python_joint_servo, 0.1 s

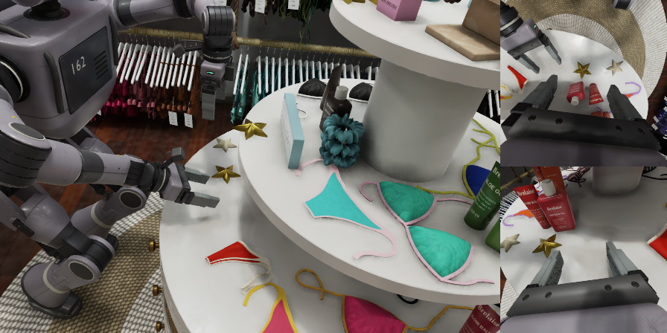R joints 104 42 -138 119 -13 -39 -63, 506 -131 50, 76 46 -46, 53 -85 1, 81. L joints 109 2 -91 64 108 -98 63, 478 -4 222, 0 0 -100, 0 100 0, 94. Torso joints 193. Camera 700 -863 743, -10 77 -63, 97 21 10
right.servo_j([1.809, 0.734, -2.404, 2.080, -0.230, -0.679, -1.097])
right.gripper.move(0.081)
left.servo_j([1.906, 0.032, -1.593, 1.113, 1.879, -1.707, 1.101])
left.gripper.move(0.094)
torso.move(0.193)

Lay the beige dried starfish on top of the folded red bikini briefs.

right.servo_j([1.665, 0.619, -2.231, 2.122, -0.058, -0.939, -1.224])
right.gripper.move(0.085)
left.servo_j([1.905, 0.033, -1.594, 1.114, 1.878, -1.706, 1.101])
